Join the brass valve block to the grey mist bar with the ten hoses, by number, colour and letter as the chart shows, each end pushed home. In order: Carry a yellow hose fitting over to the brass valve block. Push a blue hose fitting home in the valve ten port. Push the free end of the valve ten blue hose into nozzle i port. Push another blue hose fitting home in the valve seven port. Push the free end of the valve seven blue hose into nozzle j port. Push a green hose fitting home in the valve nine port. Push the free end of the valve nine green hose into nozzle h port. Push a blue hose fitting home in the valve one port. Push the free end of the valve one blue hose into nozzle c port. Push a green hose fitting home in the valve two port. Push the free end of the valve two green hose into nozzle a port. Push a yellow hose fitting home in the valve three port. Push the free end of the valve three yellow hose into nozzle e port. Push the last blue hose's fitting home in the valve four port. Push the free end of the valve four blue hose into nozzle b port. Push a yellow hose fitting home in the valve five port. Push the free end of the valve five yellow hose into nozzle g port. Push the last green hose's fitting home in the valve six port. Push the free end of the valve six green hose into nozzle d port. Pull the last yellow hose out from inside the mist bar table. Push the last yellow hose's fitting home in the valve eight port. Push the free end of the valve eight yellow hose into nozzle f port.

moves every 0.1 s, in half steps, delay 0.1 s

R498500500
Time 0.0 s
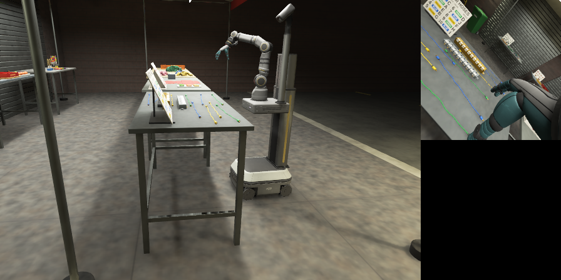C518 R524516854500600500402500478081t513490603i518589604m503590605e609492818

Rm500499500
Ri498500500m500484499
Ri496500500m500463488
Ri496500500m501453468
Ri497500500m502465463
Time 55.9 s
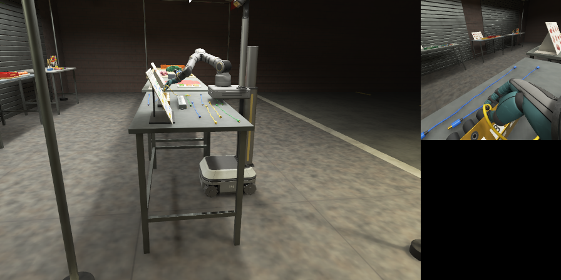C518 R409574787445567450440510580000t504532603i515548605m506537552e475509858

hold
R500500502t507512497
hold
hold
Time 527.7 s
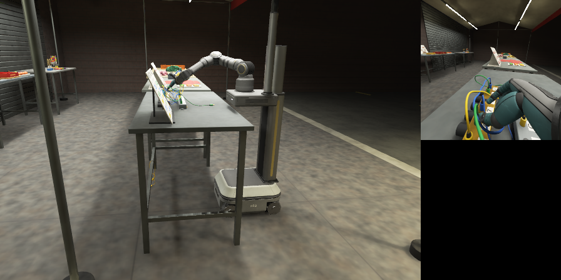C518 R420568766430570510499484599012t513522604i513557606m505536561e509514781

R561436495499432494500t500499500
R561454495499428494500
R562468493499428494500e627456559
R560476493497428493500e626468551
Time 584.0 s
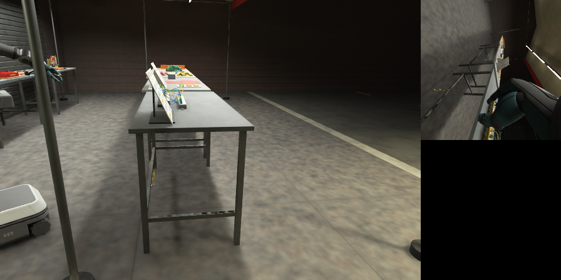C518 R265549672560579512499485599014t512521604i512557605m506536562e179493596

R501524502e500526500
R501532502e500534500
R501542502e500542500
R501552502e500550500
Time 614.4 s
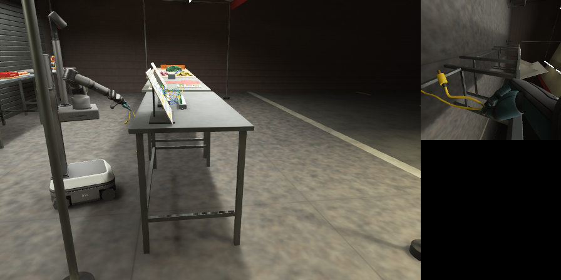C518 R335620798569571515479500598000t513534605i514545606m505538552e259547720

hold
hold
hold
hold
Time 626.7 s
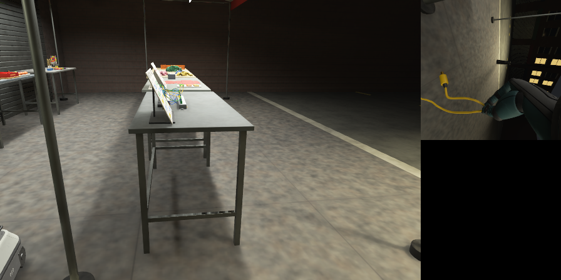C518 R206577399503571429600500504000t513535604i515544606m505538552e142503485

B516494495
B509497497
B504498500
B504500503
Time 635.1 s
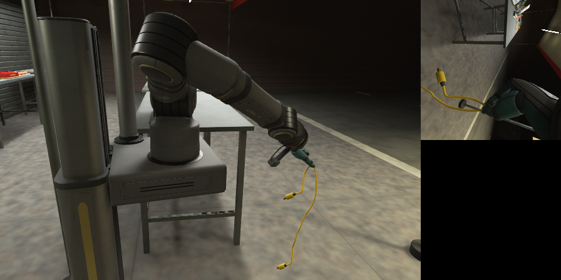C518 R572576420571571502497500600000t513535604i515544606m505538552e483503357

B511500502
B510500501
B510500501
B509501501
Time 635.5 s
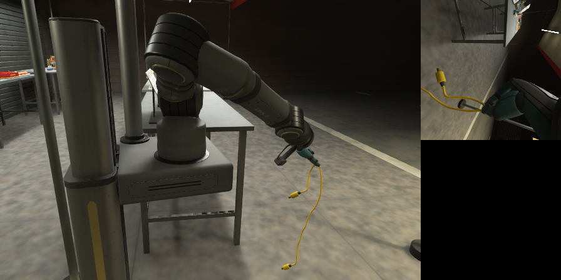C518 R576576422571571502497500600000t513535604i515544606m505538552e488503359

B508501502
B507500502
B507500501
B506500501
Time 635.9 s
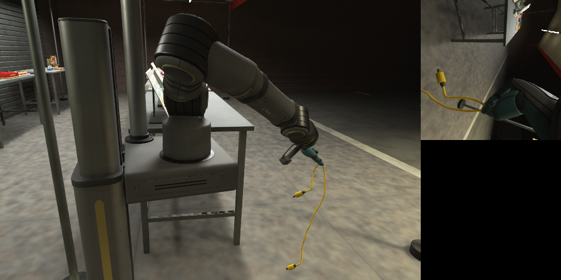C518 R579576424571571503496500600000t513535604i515544606m505538552e491503360

B504500501
B503500500
hold
hold
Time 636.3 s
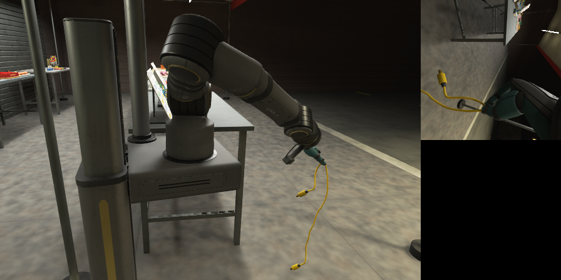C518 R581576424571571503496500600000t513535604i515544606m505538552e493503361

B501500501
hold
hold
B501500500
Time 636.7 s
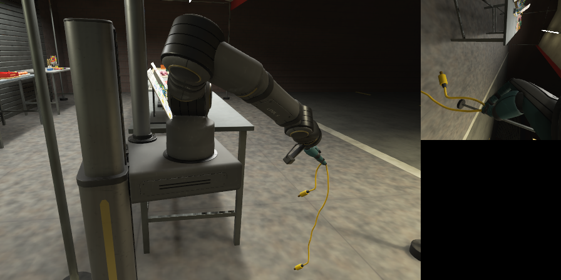C518 R581576425571570503496500600000t513535604i515544606m505538552e494503361

hold
B502500500
B503500500
hold
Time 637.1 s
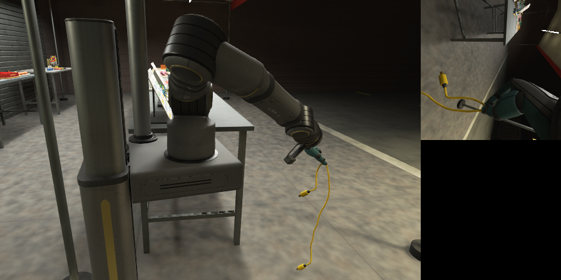C518 R582576425571571503496500600000t513535604i515544606m505538552e494503361

B503500501
B503500501
B504501501
B504501500
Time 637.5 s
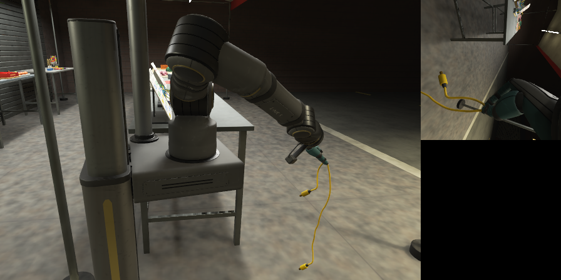C518 R583576425571570503496500600000t513535604i515544606m505538552e495503361

B505500501
B505500501
B505500501
B505500501
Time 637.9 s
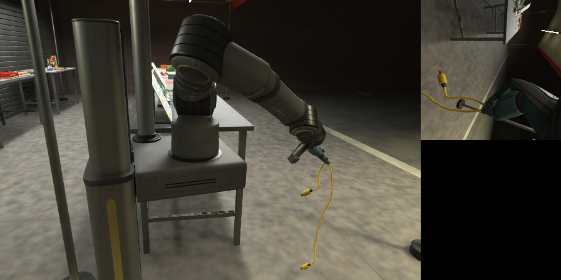C518 R585576426571571503496500600000t513535604i515544606m505538552e497503362

B505500501
B505500501
B505500501
B506500501
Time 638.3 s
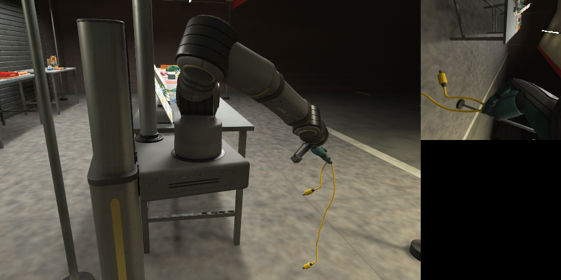C518 R587576427571571503495500600000t513535604i515544606m505538552e499503363

B506501501
B506501501
B506500501
B506500501
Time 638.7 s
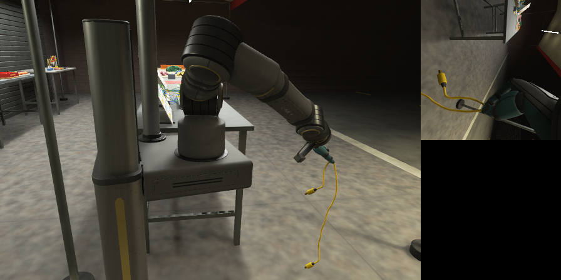C518 R589577428571571504495500600000t513535604i515544606m505538552e501503364

B506500501
B506501501
B506500500
B506500500
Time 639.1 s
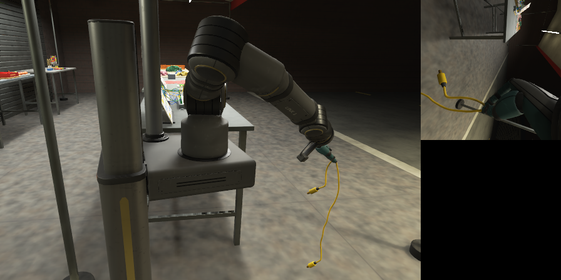C518 R591576430571571504495500600000t513535604i515544606m505538552e504503365

B505500501
B505501501
B505500501
B505500501
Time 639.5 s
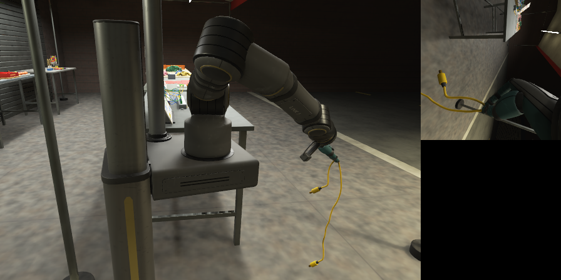C518 R593576430571571504495500600000t513535604i515544606m505538552e506503366

B505500501
B505500501
B505500501
B504500501
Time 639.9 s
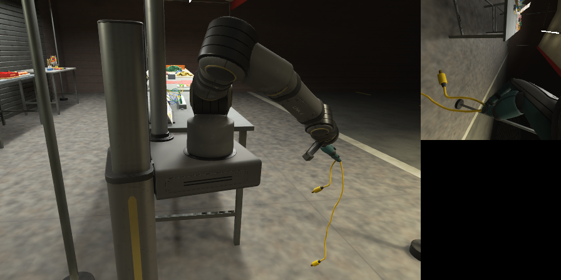C518 R595576431571571504494500600000t513535604i515544606m505538552e508503366

B503501500
B503500500
B503500500
B503500501
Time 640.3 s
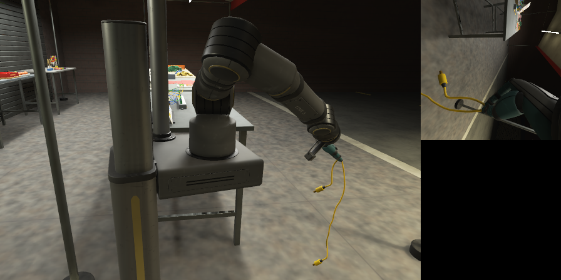C518 R596576432571571504494500600000t513535604i515544606m505538552e510503367

B503500501
hold
hold
B501501500
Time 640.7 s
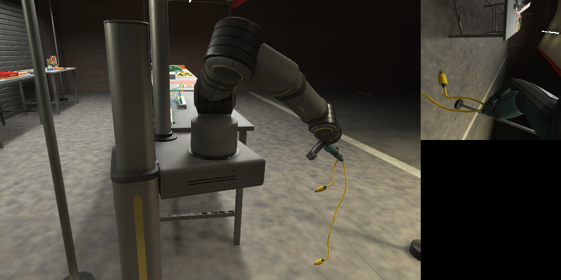C518 R597576433571571504494500600000t513535604i515544606m505538552e511503367

hold
hold
B505500501
B517500503
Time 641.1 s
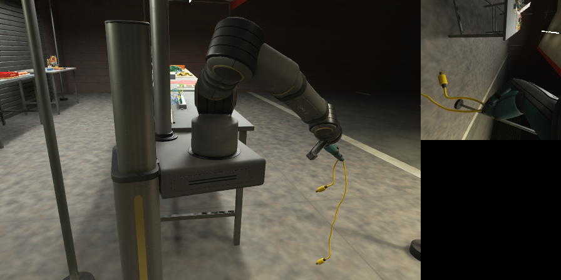C518 R598577433571571504494500600000t513535604i515544606m505538552e511503367

B532501505
B546502507
B556503509
B562504511
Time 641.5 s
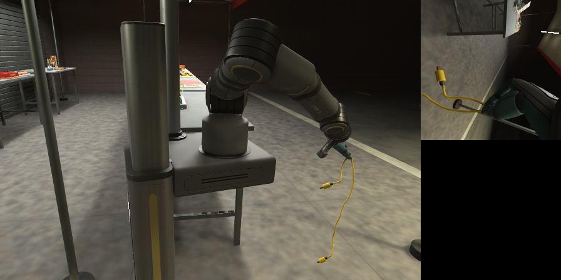C518 R605576437571570505493500600000t513535604i515544606m505538552e522503372

B563504511
B559503510
B550502508
B538502506
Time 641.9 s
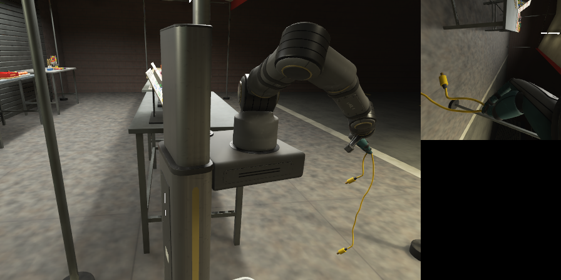C518 R630577451570571507490500599000t513535604i515544606m505538552e546503382

B522501504
hold
hold
hold
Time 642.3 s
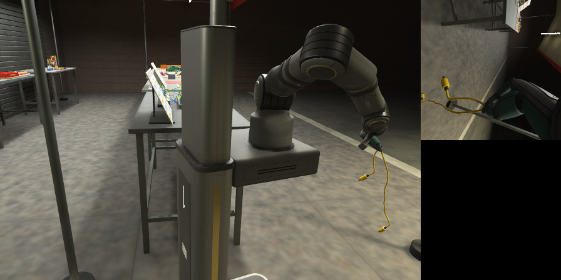C518 R640577456570571508489500599000t513535604i515544606m505538552e557503386

hold
hold
hold
hold
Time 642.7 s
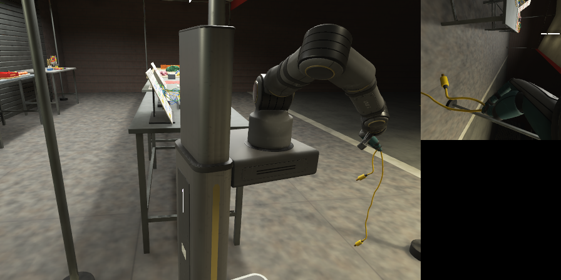C518 R640576456570571508489500599000t513535604i515544606m505538552e557503386

hold
hold
hold
hold
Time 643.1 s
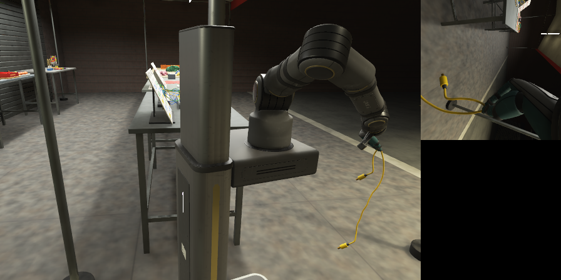C518 R639576456570571508489500599000t513536604i515544606m505538552e557503386

hold
hold
hold
hold
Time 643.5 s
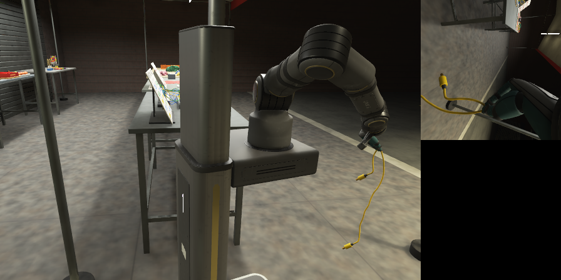C518 R639576456570571508489500599000t513536604i515544606m505538552e557503386

hold
hold
hold
hold
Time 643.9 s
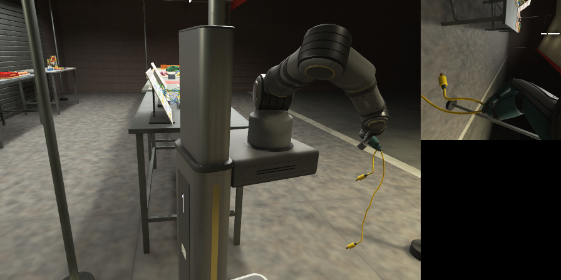C518 R639576456570571508489500599000t513536604i515544606m505538552e557503386

hold
hold
hold
hold
